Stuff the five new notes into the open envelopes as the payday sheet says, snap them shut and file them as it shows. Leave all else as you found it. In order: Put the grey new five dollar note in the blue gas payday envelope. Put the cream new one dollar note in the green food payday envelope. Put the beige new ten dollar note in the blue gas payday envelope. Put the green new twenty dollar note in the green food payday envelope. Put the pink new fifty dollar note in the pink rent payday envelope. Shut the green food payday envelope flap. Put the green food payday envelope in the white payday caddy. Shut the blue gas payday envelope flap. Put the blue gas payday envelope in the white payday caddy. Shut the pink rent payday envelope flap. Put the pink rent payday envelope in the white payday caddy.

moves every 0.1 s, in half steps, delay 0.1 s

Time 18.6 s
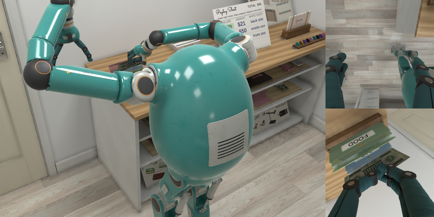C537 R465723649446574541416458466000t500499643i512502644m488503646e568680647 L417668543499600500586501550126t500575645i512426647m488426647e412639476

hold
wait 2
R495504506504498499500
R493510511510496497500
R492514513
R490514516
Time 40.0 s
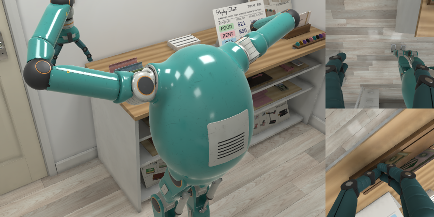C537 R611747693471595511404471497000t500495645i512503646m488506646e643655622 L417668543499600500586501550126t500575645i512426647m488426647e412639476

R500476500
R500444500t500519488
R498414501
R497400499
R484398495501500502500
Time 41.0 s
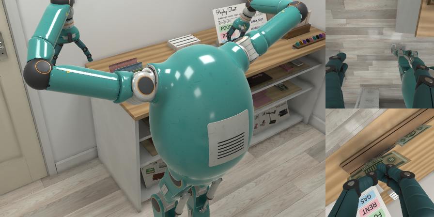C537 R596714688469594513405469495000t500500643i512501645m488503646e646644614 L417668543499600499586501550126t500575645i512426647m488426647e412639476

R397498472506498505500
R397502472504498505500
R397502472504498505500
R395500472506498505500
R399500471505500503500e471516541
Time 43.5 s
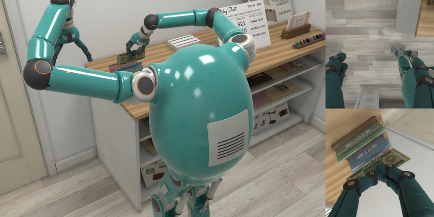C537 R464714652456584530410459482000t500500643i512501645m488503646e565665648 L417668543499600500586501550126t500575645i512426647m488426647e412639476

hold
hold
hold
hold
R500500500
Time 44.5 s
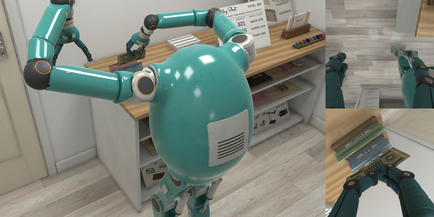C537 R465714652455584530411459482000t500500643i512501646m488503646e565665648 L417668543499600500586501550126t500575645i512426647m488426647e412639476

hold
hold
hold
hold
hold
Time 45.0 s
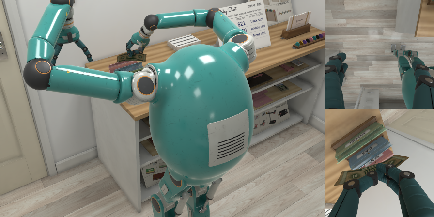C537 R465714652455584530411459482000t500500643i512501646m488502646e565665648 L417668543499600500586501550126t500575645i512426647m488426647e412639476

hold
hold
hold
hold
hold
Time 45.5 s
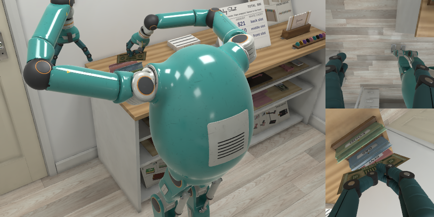C537 R465714652455584530411459482000t500500643i512501646m488503646e565665648 L417668543499600500586501550126t500575645i512426647m488426647e412639476

hold
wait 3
R503502495503490497500
R508504491505478496500
R509506489505470494500
R510508486506470492500
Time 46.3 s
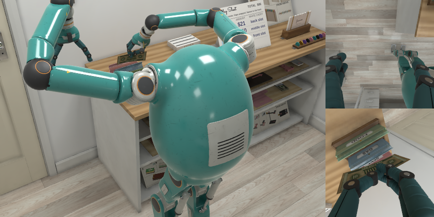C537 R466715651454584527412461472000t500500643i512501646m488503646e566665648 L417668543499600500586501550126t500575645i512426647m488426647e412639476

R507514487506474492500
R501518491506480492500
R497526499506490492500
R493526504505498494500
R495518504
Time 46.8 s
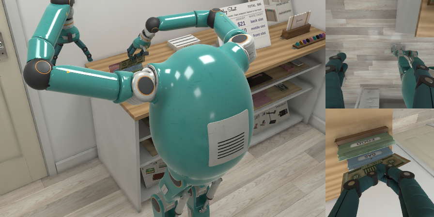C537 R466720649456587524416470454000t500500643i512501646m488503646e566666648 L417668543499600500586501550126t500575645i512426647m488426647e412639476

R498506501501502497500
hold
R500500500500500500500
hold
hold
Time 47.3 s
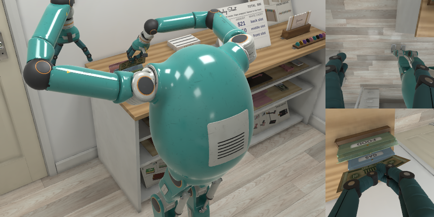C537 R466722650457587525415471455000t500500643i512501646m488503646e565667648 L417668543499600500586501550126t500575645i512426647m488426647e412639476

R489506504503500495500
R479512507505500488500
R480514509
R487516512
R490518516
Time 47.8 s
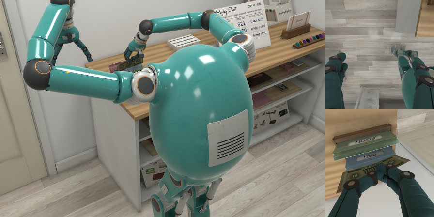C537 R462724651462589526414477454000t500500643i512501646m488503646e559667646 L417668543499600500586501550126t500575645i512426647m488426647e412639476

R492518515
R494518508
R496520501
R499516503498500501500
R502512506494498502500
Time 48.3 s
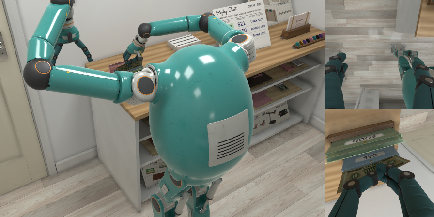C537 R461729654462589526414477455000t500500643i512501646m488503646e557670646 L417668543499600500586501550126t500575645i512426647m488426647e412639476

R502512508489494504500
R503514510485494507500
R503512510485496507500
R503510510485496507500e516508503
hold
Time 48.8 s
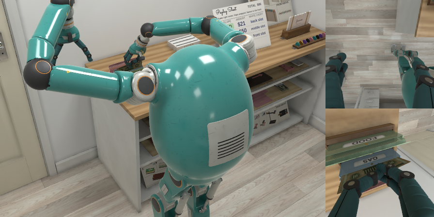C537 R461732655457589514417468454000t500500643i512501646m488503646e561674646 L417668543499600500586501550126t500575645i512426647m488426647e412639476

R503502501
hold
R500500500
hold
R501498497t500510494i500490495m500491495
R503496495t500500499i500499498m500498498
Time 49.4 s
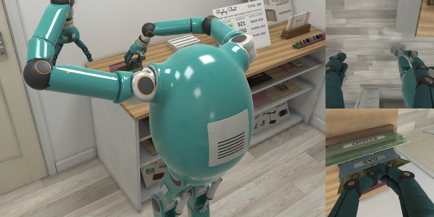C537 R462733656456589512418466454000t500500643i512501646m488503646e562674647 L417668543499600500586501550126t500575645i512426647m488426647e412639476

Rt500486503i500512501m500510501
Rt500484503i500512501m500512501
Rt500482503i500510501m500514501
hold
Rt500498500m500503500
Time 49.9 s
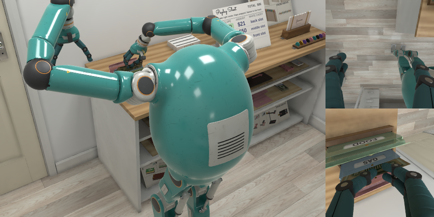C537 R462732655456589512418466454012t500484645i512513647m488514646e562674647 L417668543499600500586501550126t500575645i512426647m488426647e412639476

R502494499t500502500m500499500
R507468502498502501500
R519442507497504499500
R553452515494508495500
R586478519492510494500
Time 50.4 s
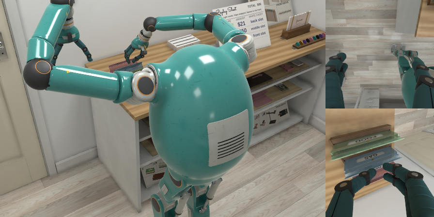C537 R465724656457589512417465456012t500485645i512514647m488514646e564670648 L417668543499600500586501550126t500575645i512426647m488426647e412639476

R605494526489514493500
R607498527489514493500e588484506
R605500526489514493500
R604502524489514491500
R605500526489514491500
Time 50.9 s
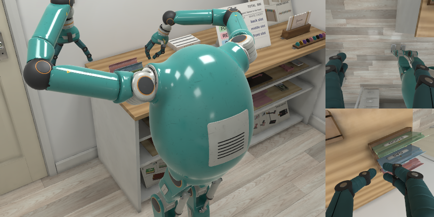C537 R493723663463593509410467471012t500485645i512514647m488514646e587666650 L417668543499600500586501550126t500575645i512426647m488426647e413639476

R605500528489516491500
R603500526489514493500
R605500526489514491500e573480479
R605500526489514491500e566478477
R603500526489514493500e563480474
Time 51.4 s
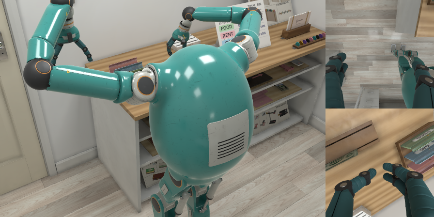C537 R522723670471596504405472487012t500485645i512514647m488514646e608663646 L417668543499600500586501550126t500575645i512426647m488426647e412639476

R600506525489514493500
R591514524491514492500
R566536517494510494500
R537552509497504497500
R516560503497502499500
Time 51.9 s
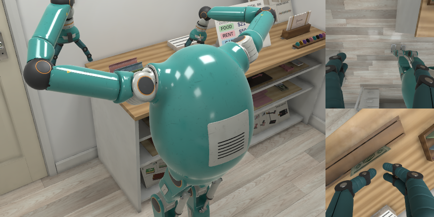C537 R545728676477597499403477500012t500485645i512514647m488514646e622660639 L417668543499600500586501550126t500575645i512426647m488426647e413639476

R504552501
R500532500
hold
hold
hold
R501514497
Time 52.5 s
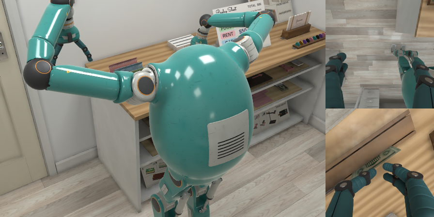C537 R546737676477597498403477500012t500485645i512514647m488514646e623664640 L417668543499600500586501550126t500575645i512426647m488426647e413639476

R503528497
R505532494
R503528495
R503526495
R503524497
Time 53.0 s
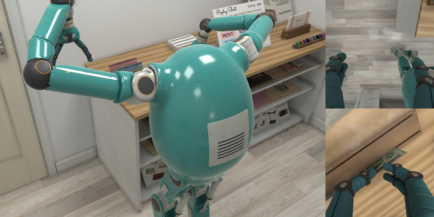C537 R547744675477597498403477500012t500485645i512514647m488514646e623667640 L417668543499600500586501550126t500575645i512426647m488426647e413639476

R502514499
R500506500
hold
Rt500504500i500496500m500496500
Rt500505500i500495500
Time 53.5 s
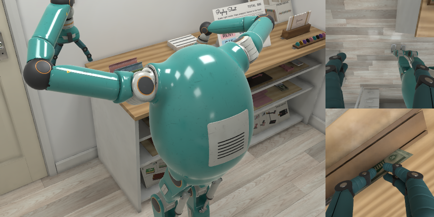C537 R547747675477597499403477500012t500485645i512514647m488514646e623668640 L417668543499600500586501550126t500575645i512426647m488426647e413639476

Rt500505500i500495500m500496500
Rt500505500i500495500m500495500
Rt500505500i500495500
Rt500505500i500495500m500495500
Rt500501500i500499500m500499500
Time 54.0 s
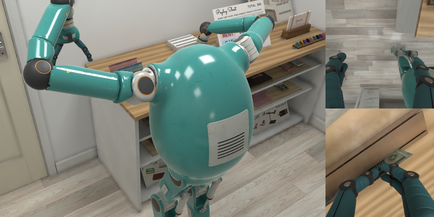C537 R547747675477597499403477500000t500492646i512508647m488508647e623668640 L417668543499600500586501550126t500575645i512426647m488426647e413639476

Rt500507497i500494498m500494498
Rt500515492i500487494m500488495
Rt500522487i500482491m500482491
hold
R500498500
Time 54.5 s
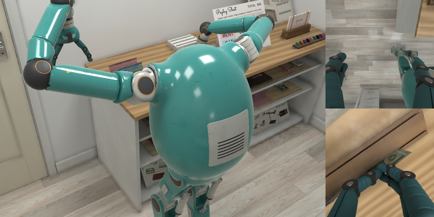C537 R547747675477597498403477500000t500497644i512502645m488504646e623668640 L417668543499600500586501550126t500575645i512426647m488426647e413639476

R502476499
R500442500e507466496
R498414501502500499500
R496400501
R486400494503500501500
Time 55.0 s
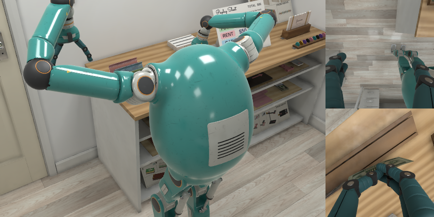C537 R547736675477597499403477500000t500499643i512501645m488503645e624663639 L417668543499600500586501550126t500575645i512426647m488426647e413639476

R465408484505498503500
R441430472508498506500
R419454463511498507500
R409476457513498508500e457496522
R406490454513496508500
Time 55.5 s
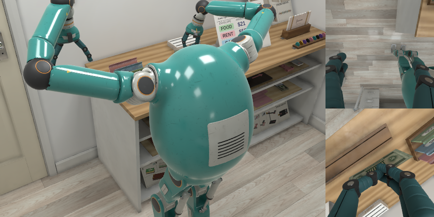C537 R535715669473596505404474497000t500499643i512501645m488503645e620657640 L417668543499600499586501550126t500575645i512426647m488426647e413639476

R403498453513496508500
R404502455514498510500
R404502455514498510500
R404502455514498510500
R403504453516496510500e416510518
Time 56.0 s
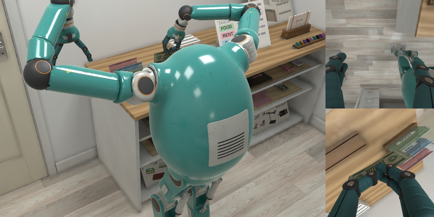C537 R509714657466592516406467491000t500499643i512501645m488503645e604659647 L417668543499600499586501550126t500575645i512426647m488426647e412639476

R406502454515496508500e410506514
R406502456513498508500e408510508
R406502456514498510500
R418502459513498508500
R436502470510498505500
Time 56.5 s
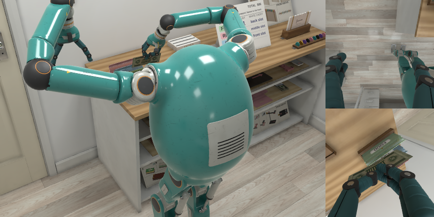C537 R482714645458586527409461484000t500499643i512501645m488503645e579662650 L417668543499600500586501550126t500575645i512426647m488426647e412639476

R463500482506498505500
R487500493
hold
R500500500
hold
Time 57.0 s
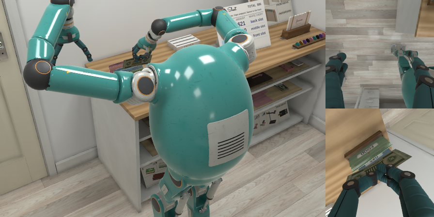C537 R473714640455584531411459481000t500499643i512501645m488503645e569664649 L417668543499600500586501550126t500575645i512426647m488426647e412639476

R500506494505496496500
R502514485512492492500
R498522482516492491500
R497528482515494489500
R495530491512496490500
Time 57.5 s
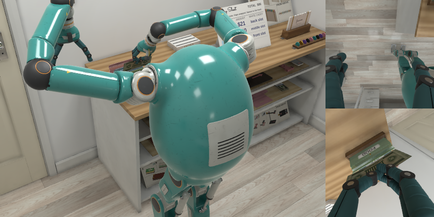C537 R473717638457583535410465475000t500499643i512501645m488503645e566664648 L417668543499600500586501550126t500575645i512426647m488426647e412639476

R492530502506500492500
R495522504
R499508503
hold
hold
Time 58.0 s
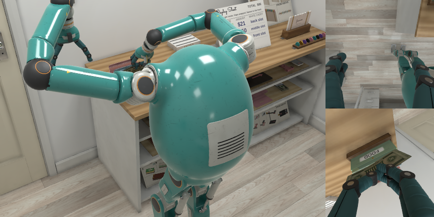C537 R472723637462584539408471472000t500499643i512501645m488503645e561666647 L417668543499600500586501550126t500575645i512426647m488426647e412639476

hold
R494508508
R489514518497500499500
R487518519
R488518516
R493520511
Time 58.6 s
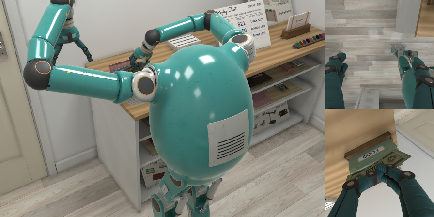C537 R470725640462584538408472472000t500499643i512501645m488503645e561668647 L417668543499600500586501550126t500575645i512426647m488426647e412639476

R496520508500502500500
R499518504498500501500
R501514504495498504500e511504501
R502514508491496505500
R503514510485494507500
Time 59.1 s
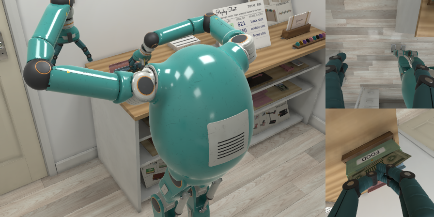C537 R469730642462585537408470473000t500499643i512501645m488503645e561671647 L417668543499600500586501550126t500575645i512426647m488426647e412639476

R505514509483494507500
R503510510485496507500
R502506506491498505500
hold
R500500500
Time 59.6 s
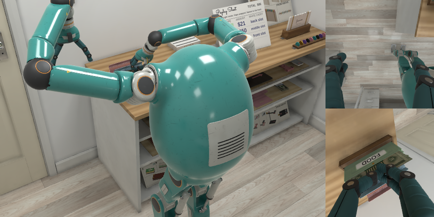C537 R470733644456586525411462473000t500499643i512501645m488503645e568673648 L417668543499600500586501550126t500575645i512426647m488426647e413639476

hold
hold
hold
R501498497t500514491i500488493m500488493
R503496495t500505497i500495497m500495497
Rt500491502i500508501m500507501
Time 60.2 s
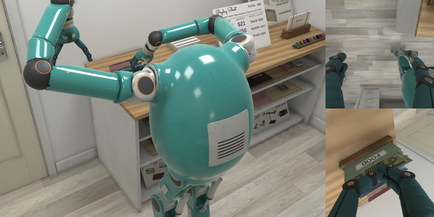C537 R470733644455586524412462473000t500499643i512502645m488503645e568673648 L417668543499600500586501550126t500575645i512426647m488426647e413639476

Rt500486502i500512501m500511501
Rt500484503m500513502
Rt500485503m500512502
Rt500495501m500504501
R502494499t500501500
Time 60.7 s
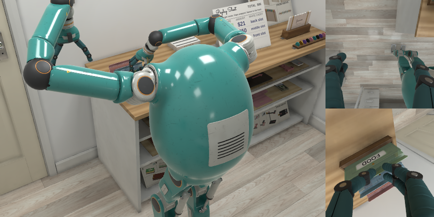C537 R470733644455586525412462473014t500483646i512513646m488515647e568673648 L417668543499600500586501550126t500575645i512426647m488426647e413639476

R504468501497500499500m500498500
R514444506
R544450520497502499500
R577474532497504497500
R594492538495504497500
